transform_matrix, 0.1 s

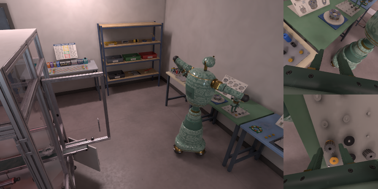R 350 -322 904, 0 0 -100, 100 -2 0, 44. L 184 463 1078, 38 -66 -65, -86 -51 0, 40. Base. Camera -1528 -1557 2198, 35 80 -49, 92 -40 0
right matrix: 0.021 1.000 -0.005 0.350 1.000 -0.021 0.000 -0.322 0.000 -0.005 -1.000 0.904; gripper: 0.044
left matrix: 0.328 -0.863 0.385 0.184 -0.557 -0.506 -0.659 0.463 0.763 0.002 -0.647 1.078; gripper: 0.040
base: 0.000 0.000 0.000

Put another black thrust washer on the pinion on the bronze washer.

right matrix: 0.022 1.000 -0.004 0.382 1.000 -0.022 0.000 -0.320 0.000 -0.004 -1.000 0.916
left matrix: 0.328 -0.863 0.385 0.184 -0.557 -0.506 -0.659 0.463 0.763 0.001 -0.646 1.078
